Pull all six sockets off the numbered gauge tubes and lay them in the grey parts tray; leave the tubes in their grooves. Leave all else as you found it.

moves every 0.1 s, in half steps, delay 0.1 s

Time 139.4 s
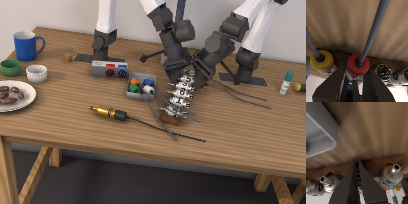C533 R544657531550585486528500596008 L564655525445582516478504403031

L649526515501488426500
L663530516501486418500
L672532519501486412500
L677532519501486409500
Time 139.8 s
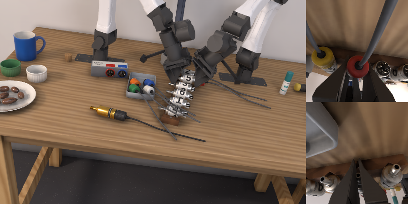C533 R544657531550585486528500596008 L565654524444581516478503403031

L677534519500486408500
L676534521
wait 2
L682534521500486405500
L689534523500486402500
L696534524500486400500
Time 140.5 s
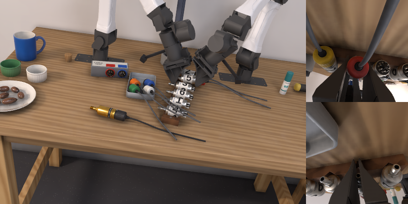C533 R544657531550585486528500596008 L566653524444581516478504403031

L698532525499486398500
L696532527
R499502501
L560500513501498469500
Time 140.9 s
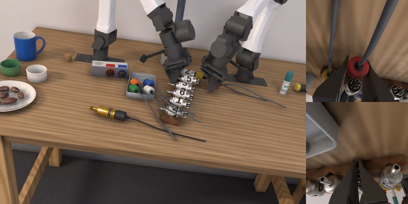C533 R544657531550586486528500596008 L583657525471595513486509401031

L528498504
L514498501
hold
hold
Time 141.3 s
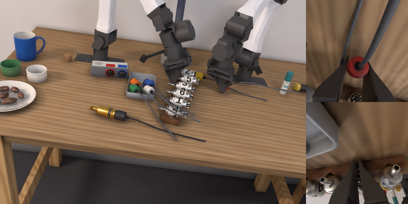C533 R544657531550586486528500596008 L590657527483598513488511401031

hold
hold
R499502501500500500517 L503496500
R500502500 L504484502
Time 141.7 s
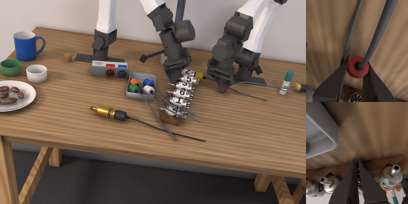C533 R544657531550586486528500596008 L590657527483598513488511401031

R500498500 L504468502
R501478504 L503446503
R497452503503500500500 L499430501
R476426489504504502500 L486424499
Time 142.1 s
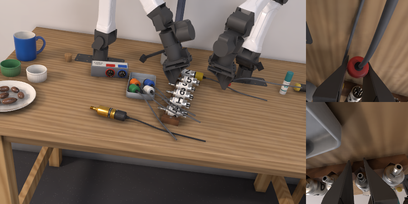C533 R544656530549586485528501596025 L590652527484598513487511401031

R449412474506510503500 L469430499
R412408454507520507500 L434448498499502499500
R384414438508526509500 L401470498500506500500
R366438427508528509500 L370490497500520506500
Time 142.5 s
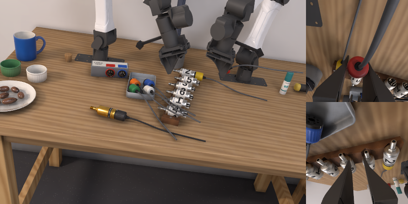C533 R535641525547587484535499594025 L584640527484598513487511401031

R361464421507530507500 L353500496498536510500
R363482422507530507500 L343506497498550515500
R369490425507530507500 L344506499498560518500
R371494430505528506500 L346502497498564521500
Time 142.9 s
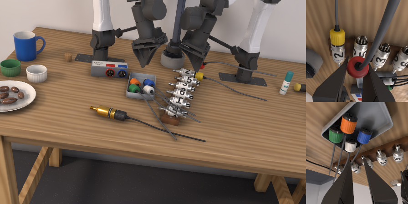C533 R510633511538590479553498585025 L558638527481597516467509406031

R378500438504526507500 L347498496497564524500
R410502455504520504500 L352498495497562524500
R446502473503512503500 L363498495495560524500
R475500488 L393500498496550520500
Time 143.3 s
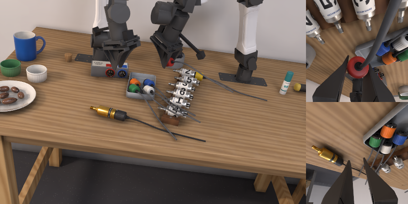C533 R488633499530592475567499575025 L530638526475594523432500427031

L426502502497536514500
L460502504500520508500
L483500505
hold
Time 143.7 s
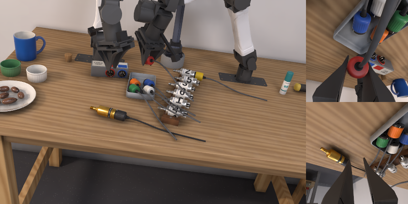C533 R485633498529592475569499573025 L515638526472592527417491445031

L497500503500502500500
hold
hold
hold
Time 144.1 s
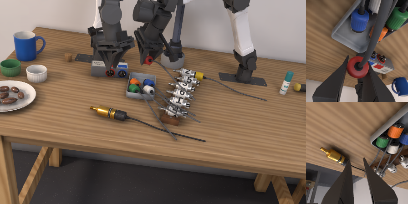C533 R485633498529592475569499573025 L514638526472592528416490446031

L493512504
L483526508
L473548511500500500500
L468564513
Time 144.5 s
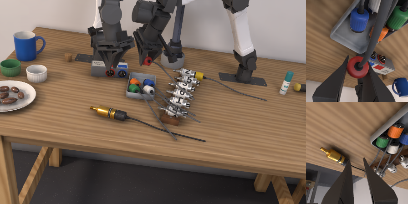C533 R485633498529592475569499573025 L513640527472592528416490447031

L476574509
L484576504
L491564502
L496546501500498500510
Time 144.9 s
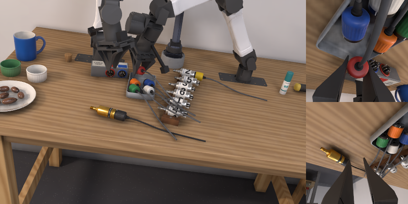C533 R485633498529592475569499573025 L508653529472592528416490447031

L499524499500498500506
L503518500
hold
hold
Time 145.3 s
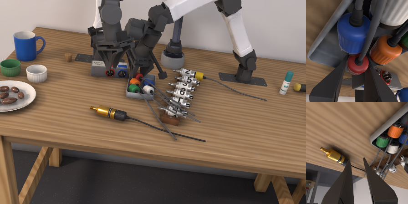C533 R485633498529592475569499573025 L507657529470591528416489446037

hold
hold
hold
L503496500
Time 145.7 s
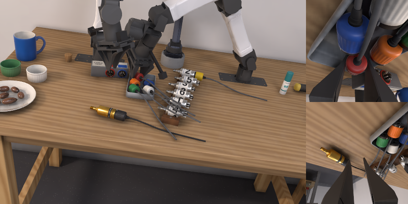C533 R485633498529592475569499573025 L507657529470591528417489446037

L501476499
L501446501
R503500503 L504426504499498499503
R508500506501498499500 L529424508500492500500
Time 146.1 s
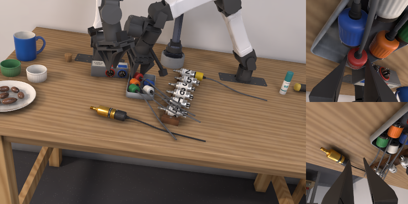C533 R485633498529592475569499573025 L507652529471592528416490446037

R518500514500496497500 L560438513501482501508
R544500533500490497500 L598462516506468500500
R574500554499482496500 L625482518508456500500
R600498574497478494500 L643492521511448503500
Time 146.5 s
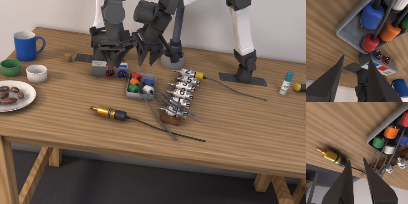C533 R488633500530592476566498575025 L517641531468591526422491438047

R614498586497474494500 L649498527513446505500
R623502596497472494500 L650502525515444505500
R624508600496472496500 L648506522518444505503
R620518605495474494500 L639504519517448506500
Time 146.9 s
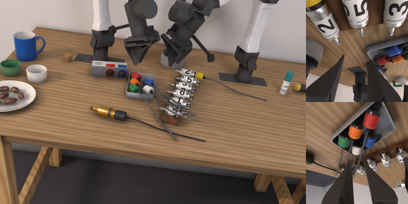C533 R509632515537591480553497585025 L544640535458588521448495415047

R614522607493474493500 L624500517517454506500
R606524607495474494500 L590500515513468505500
R595522595495476494500 L552502512510482502500
R573520574496482496500 L524502508
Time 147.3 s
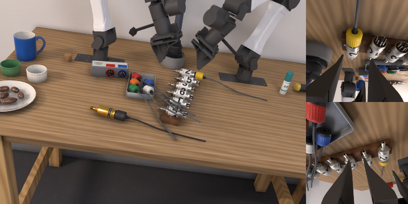C533 R531636534544588484537498593025 L567640537449585516474503403050

R547518549497488497500 L510500505503496500500
R524512527
R514508512
hold
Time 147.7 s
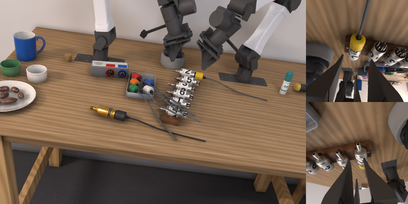C533 R542639544548587487528499596025 L570640537448584515478504403050

L503502503
hold
hold
R506512500499502499500 L500510503503500500500
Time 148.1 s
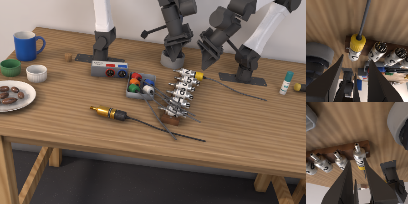C533 R542639545548587487527499596025 L570640537448584515478504403050

R510524499500502497500 L499520501503500503500
R516542499 L494536503504500504500
R520556498499500496500 L487546504503500506500
R521564497 L486554505
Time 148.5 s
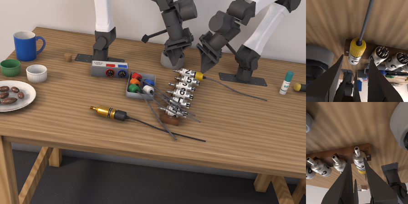C533 R544644545548587487528499596025 L569645538447583517477505403050

R519566497500500497500 L486556505
R516554499 L488546505
R511540501 L491530502
R507522502 L496516501
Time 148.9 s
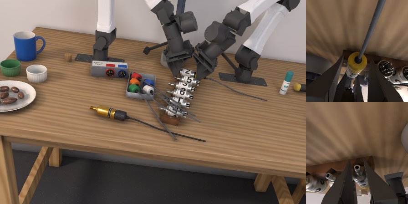C533 R547655545550586487527499596025 L567654539446582517477505403050

hold
hold
R501502499500502500475 L499502499500500500460
L499502499500500500460
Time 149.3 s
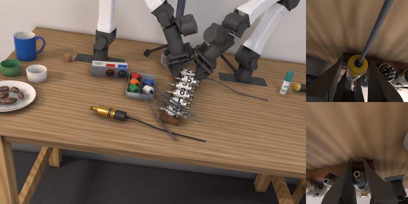C533 R547657545550586487527499596023 L566655539446582517477505403050

L499502499500500500460
L500500500500500500469
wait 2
L518504499500498494500
L541508498501496486500
L568516497500494473500
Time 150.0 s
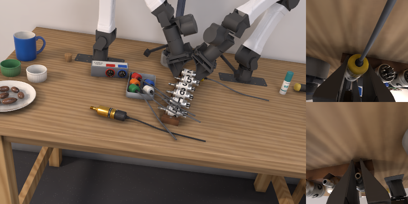C533 R548657545550586487528498596013 L567655539446583517478505403031

L598524500501492456500
L626528501497488440500
L654532506496486428500
L674536506494484416500
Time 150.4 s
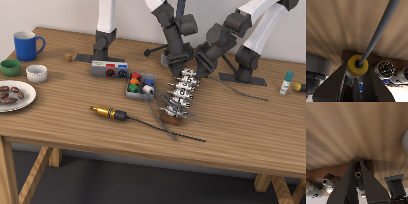C533 R548657545550586487527498596013 L568654538444581518476505403031

L684536508494484411500
L627512511497494438500
L572498505497498464500
L541496503
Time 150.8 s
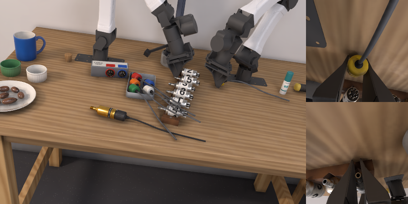C533 R548657545550586487527498596013 L590658537476596511486508401031

hold
L508498500
hold
hold
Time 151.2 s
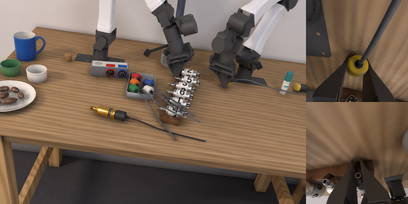C533 R548657545550586487527498596013 L594658538484598511487509401031

hold
hold
hold
hold
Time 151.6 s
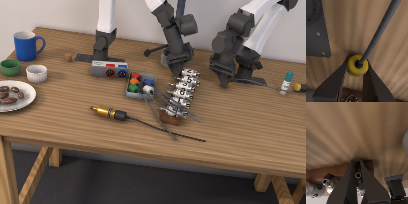C533 R548657545550586487527498596013 L594658538484598511487509401031

R500502497500502500512 L504486499
R500498497 L504470499
R500476500 L504446499
R494448497 L502428496
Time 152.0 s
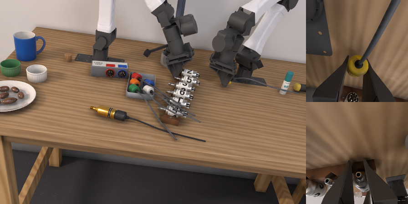C533 R547657544549586486528499596025 L595656538484598511487509401031

R480422483503504500500 L489420494
R455410465503510503500 L468426494
R422406438504516507500 L431448490500504500500
R393408416505522509525 L394470485500510503500
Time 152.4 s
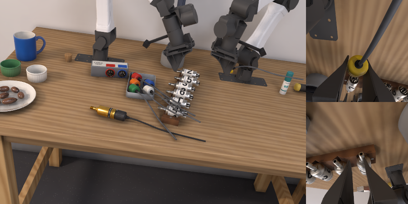C533 R544645541549586486531498595025 L592642537484598511487509401031

R375438408508524509500 L366488478500526506500
R371472409508526509540 L351496473499542511500
R372494411507526507525 L343498473499554517500
R374500407504526507500 L338500474499562523500
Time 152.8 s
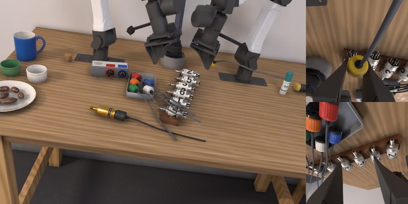C533 R523633525541589482545497589071 L570638534482597513472508404031

R377502412504526507500 L341500477497564524500
R383502423505524506500 L347502480497564524500
R404500442505520506500 L361502481497562524500
R428500463504514504500 L383504482496554522500
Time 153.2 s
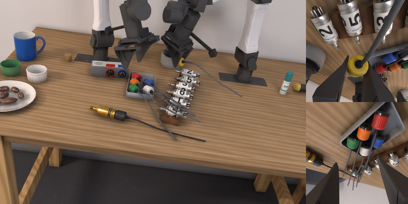C533 R499633508534591477560498580075 L540638530475595521437500423031

R458500481 L421502488496538517500
L459502494498522510500
L482500498
hold
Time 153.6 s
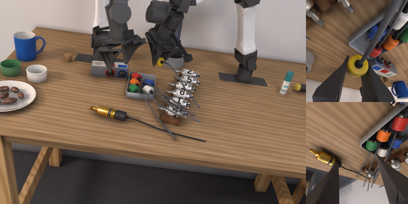C533 R490633503530592476565498576075 L524639528471592526419491442031

hold
hold
hold
hold
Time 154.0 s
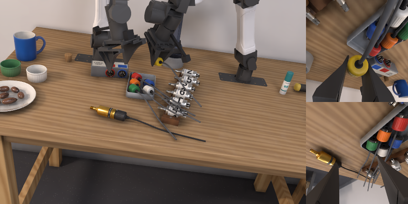C533 R489633503530592476566498575075 L524639527471592526418491443031

hold
hold
hold
R493496501 L490510501
R483494499 L482522501
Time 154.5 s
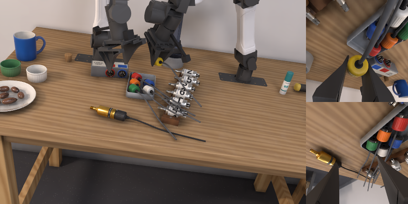C533 R489633503530592476566498575075 L523639527471592526418491443031

R468490497 L470540503500502503500
R455486492 L464556505
R447484489 L467568508
R448486488 L476570506
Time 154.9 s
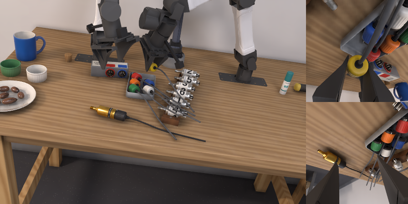C533 R483631502530592476565498576075 L518647528470592527418490444031

R458488490 L487558504
R471490494 L497542500500500500510
R485494498 L500524500500500500506
R494498500 L500512500
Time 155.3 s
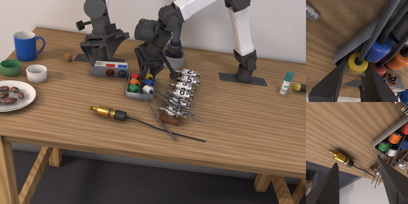C533 R475629500530592476565498576075 L516656529470592527418490444040

hold
hold
hold
L499496499
